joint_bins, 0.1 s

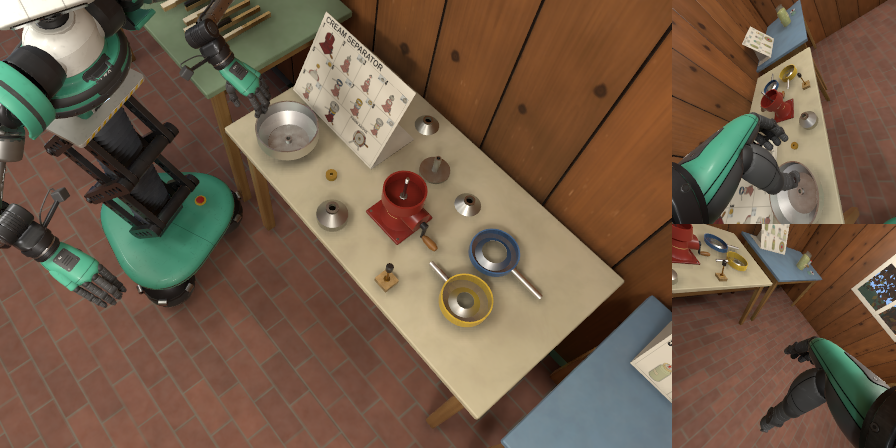R joints 13 49 30 119 56 -102 4, 416 -435 373, 0 0 -100, 100 0 0, 96, tips 15 -12 123, 21 106 124, 4 106 125, -13 107 122, -28 104 102. L joints 80 55 -67 130 55 -91 68, 440 133 355, 0 1 -100, -100 1 0, 50, tips 15 -15 124, 21 -80 126, 4 -81 125, -12 -79 122, -28 -83 109. Torso joints 306. Base. Camera 1069 -577 1502, -20 40 -89, 88 47 1

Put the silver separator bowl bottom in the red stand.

128 128 128 128 128 128 128 255 128 128 128 128 128 128 128 128 128 128 128 128 128 128 128 124 147 133 132 135 138 118 101 128 122 127 128 130 127 128 128 127 128 128 128 128 131 128 128 128 128 128
